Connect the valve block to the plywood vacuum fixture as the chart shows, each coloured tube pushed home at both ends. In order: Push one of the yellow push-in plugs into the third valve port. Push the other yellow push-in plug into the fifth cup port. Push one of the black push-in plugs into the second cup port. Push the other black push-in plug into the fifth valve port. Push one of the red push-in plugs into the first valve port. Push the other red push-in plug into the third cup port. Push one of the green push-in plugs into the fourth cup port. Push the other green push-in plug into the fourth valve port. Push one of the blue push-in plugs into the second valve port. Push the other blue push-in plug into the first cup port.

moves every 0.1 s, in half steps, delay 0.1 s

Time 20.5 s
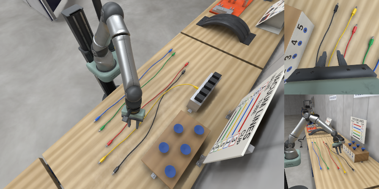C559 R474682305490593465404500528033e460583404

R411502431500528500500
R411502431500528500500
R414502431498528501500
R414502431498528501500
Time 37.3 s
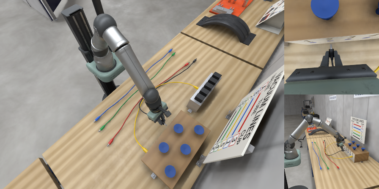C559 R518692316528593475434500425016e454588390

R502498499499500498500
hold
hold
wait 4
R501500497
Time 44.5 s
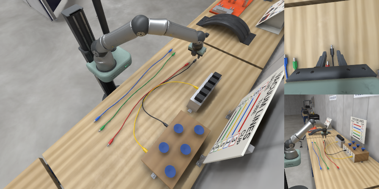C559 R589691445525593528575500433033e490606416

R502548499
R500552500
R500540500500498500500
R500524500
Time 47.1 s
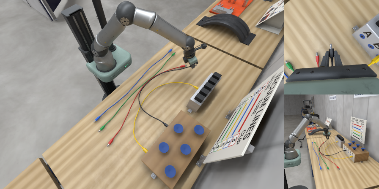C559 R575686414537593508521500402015e475589416

R461500423498538501500
R462500425500538500500
R462500422500538500500
R461500423498538501500
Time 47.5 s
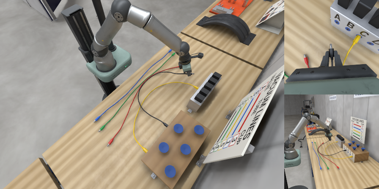C559 R567686397537593497491500400015e470585416

R461500423498538501500
R461500423500538500500
R461500423500538500500
R465504425498536501500
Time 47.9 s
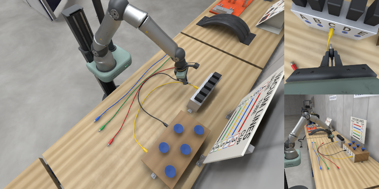C559 R558686379535593486463500407015e467583416

R472510430498536501500
R488520436500532500500
R504526443500528500500
R513522456499520498500
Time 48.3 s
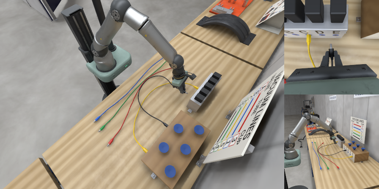C559 R553689364530593478440500420015e469585415

R513514475499510498500
R509506487
hold
hold
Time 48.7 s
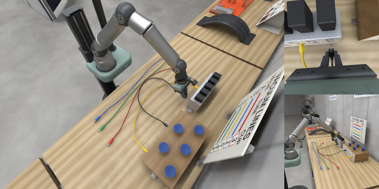C559 R556692359528593475434500425016e474589414

R500500500
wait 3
R502500499500502500500
R505500497
R507500493
R507500493
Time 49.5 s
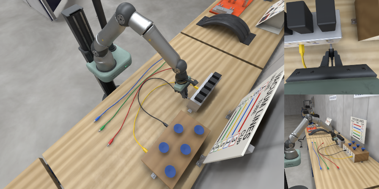C559 R556692359528593475434500425015e474589414

R507500493
R507500493
R509500492
R509502492
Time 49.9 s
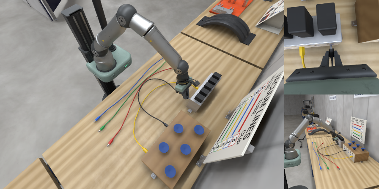C559 R558692357528593475434500425015e475591413

R510502489
R510502489
R511502488
R513502487
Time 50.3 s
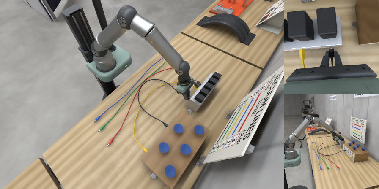C559 R559692356528593475434500425015e476592412

R513502487
hold
hold
R502502496
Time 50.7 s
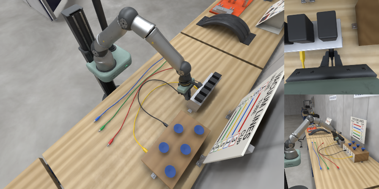C559 R560692355528593476434500425015e477593411

R497502502
hold
hold
R500500500500500500500
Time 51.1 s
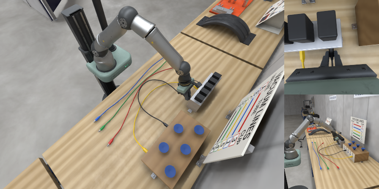C559 R560692355529592475434500425015e477592411

hold
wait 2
R500500500500500500518
hold
hold
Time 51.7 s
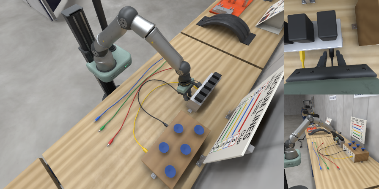C559 R560692355529592475434500425033e477592411

hold
hold
R496494505
R489486509
R480470524501494502500
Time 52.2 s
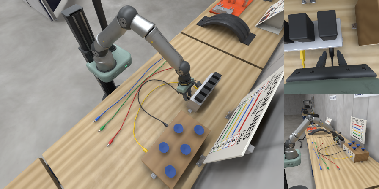C559 R560691356529592475434500425033e476592412

R472456541501486502500
R464452563500478500500
R460458580500470500500
R473472595501466502500
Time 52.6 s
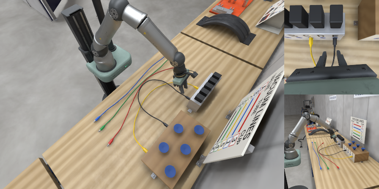C559 R553682367532592479444500417033e467583416

R489486602501466502500
R505498608500466500500
R511504611500466500500
R513506615501466502500
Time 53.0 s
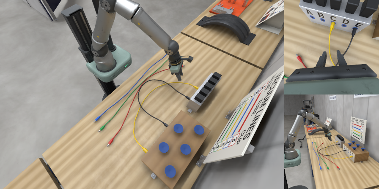C559 R551679390536592487468500405033e458576422

R512504613501466502500
R514506612500466500500
R515508609500468500500
R518518595501470502500
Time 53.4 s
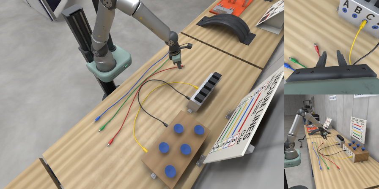C559 R554680415538593497494499400033e458575427

R522528576503472501500
R526538552502476499500
R525542532500482500500
R518532517500488500500
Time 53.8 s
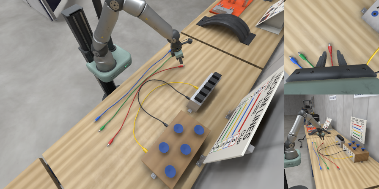C559 R559688431537593505515500401033e466579427

R509518506
R504506502
hold
hold
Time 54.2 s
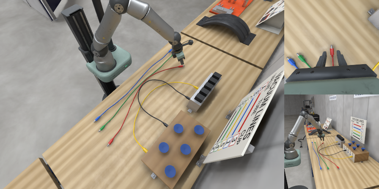C559 R561691432537593506517500401033e468581426

hold
R499500498500498500500
hold
R500500500
hold
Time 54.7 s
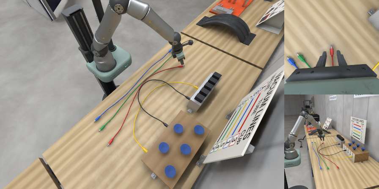C559 R561691432537593506518500402033e468581426

R500502500
R500514500
R500528500
R500542500
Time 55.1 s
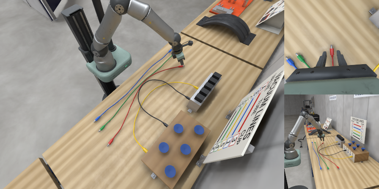C559 R561693432537593506518500402033e468581426

R499552498
R500544500
R500528500
R500512500
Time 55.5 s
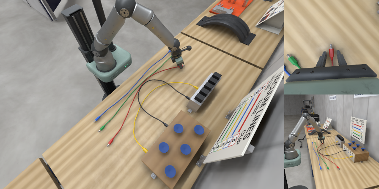C559 R561702432537593507518500402033e473585425

R500504500
R500500500
R500500500500500500466
hold
hold
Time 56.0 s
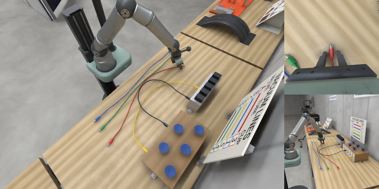C559 R561704432537593506518500402033e474586425

hold
hold
hold
R502478496500504500500
R506456491500510500500
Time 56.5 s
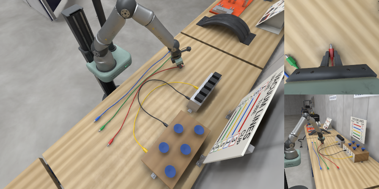C559 R561703432537593506518500402016e474586425

R514444481500520500500
R521444473500528500500
R525446465500534500500
R531456459500538500500
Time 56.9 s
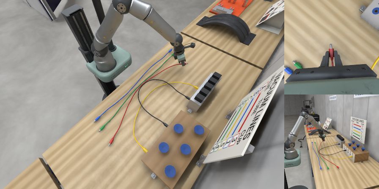C559 R564691427537593500500500400016e470582429

R538474452500538500500
R541488446499538498500
R544496442499538498500
R545500443500538500500
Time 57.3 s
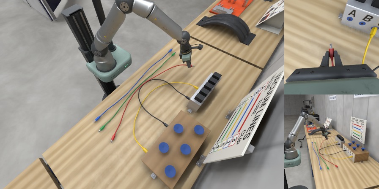C559 R574686414536593488468500405016e476586434

R545506443500538500500
R543512444498536501500
R541520448498534501500
R540526455499530498500
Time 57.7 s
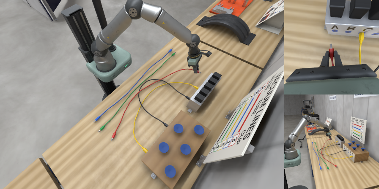C559 R582688403531593480445500416015e484593434

R532522468499520498500
R521514477500512500500
R511506488
R504502495
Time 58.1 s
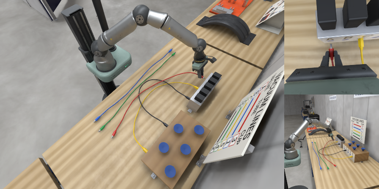C559 R589692397528593475434500425015e491602434

R502500499499500498500
R500500500
hold
R500498500
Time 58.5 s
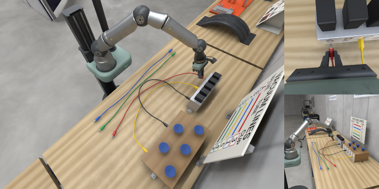C559 R589692397528593475434500425015e492603434

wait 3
R502500499
R505500497
R507500496
R507500493
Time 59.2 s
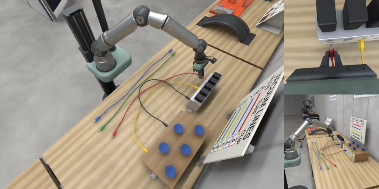C559 R590692396528593475434500425015e492604433

R507500493
R507500493
R507500493
R509500492
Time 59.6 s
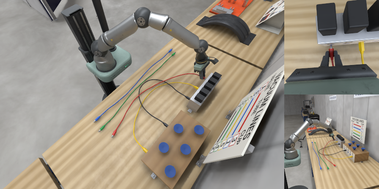C559 R591692395528593475434500425015e493605432

R512500490
R512500490
R512500490
R513500487
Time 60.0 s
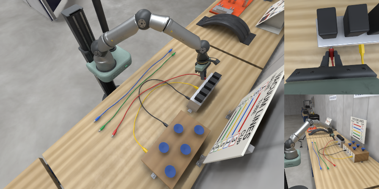C559 R592692394527593475434500425015e494607431

R513500487
R511500491
hold
hold
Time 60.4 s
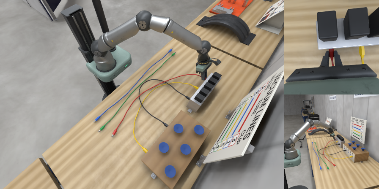C559 R593692393527593476434500425015e495608430

R503500498
R497500502
hold
hold
R500500500500500500500
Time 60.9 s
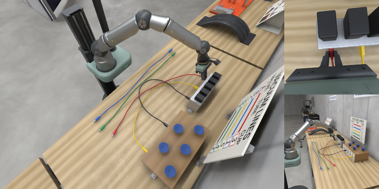C559 R593692393529592475434500425015e494607431

hold
hold
hold
R498500501500500500518
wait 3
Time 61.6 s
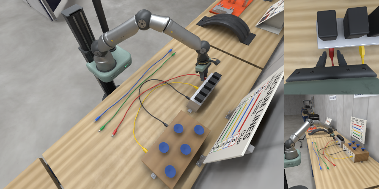C559 R593692393529592475434500425033e494607431

hold
R497494502
R493488504501502502500
R475472506501504502500
R456460504500508500500
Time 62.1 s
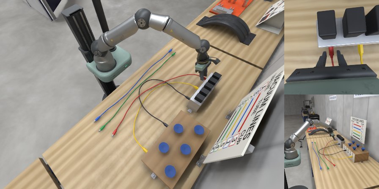C559 R591689394527593475433500426033e492604432

R434460492500516500500
R417474477500522500500
R408486459500524500500
R405494444500524500500
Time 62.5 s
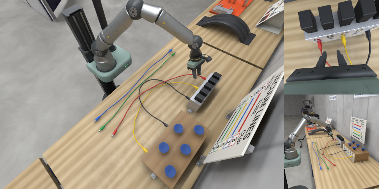C559 R576683390525593472424500435033e484594435

R406502437501524502500
R406502437501524502500
R407500438500524500500
R407502438498524501500
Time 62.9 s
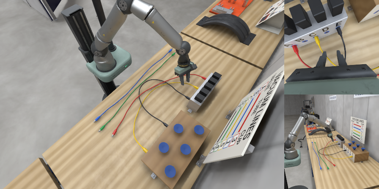C559 R555683377519593468414501450033e475585433

R407502438499526503500
R406502437501526502500
R406500437500524500500
R405502439500524500500
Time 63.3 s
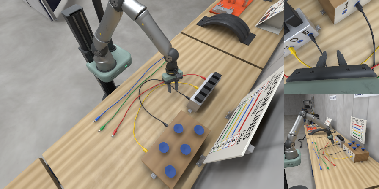C559 R531683361512593464405500469033e466579430

R405502439500526500500
R406502437500524500500
R407502438499524503500
R407502438499524503500
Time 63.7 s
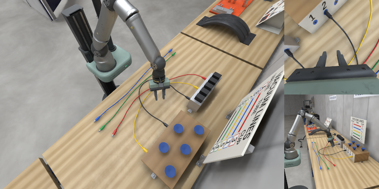C559 R510683347505593463401500488033e460576426

R405502439500524500500
R404502438500526500500
R405502439500526500500
R408502440500524500500
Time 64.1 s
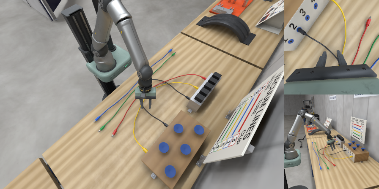C559 R489684333498593463400500507033e456576420

R405500439500524500500
R407502438500524500500
R407502438500524500500
R407502438498524501500
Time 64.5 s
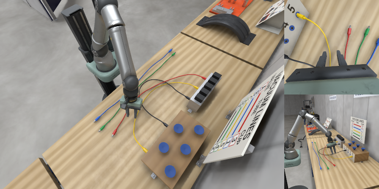C559 R471684321492593464403501523033e454576414

R413508444499524503500
R420516451501522502500
R435522461500516500500
R450526470499512498500
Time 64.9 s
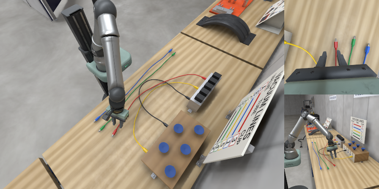C559 R452687309485593466408500540033e453579404

R469522482500510500500
R483512492
R494504499
R499502498
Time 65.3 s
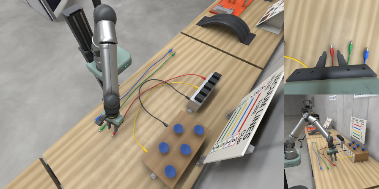C559 R446691306483593467411500545033e453582398

hold
R500500500
hold
hold
R500516500
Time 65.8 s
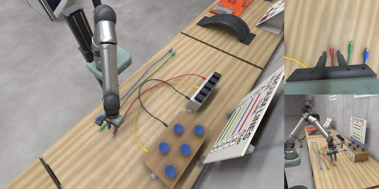C559 R446691306483593467411500545033e453582398

R500532500
R500546500
R500552500
R500542500497500499500
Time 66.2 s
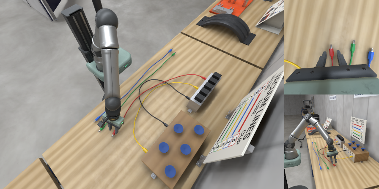C559 R446699306483593467411500545033e455585395

R500524500
R500510500500500500500
hold
R500500500
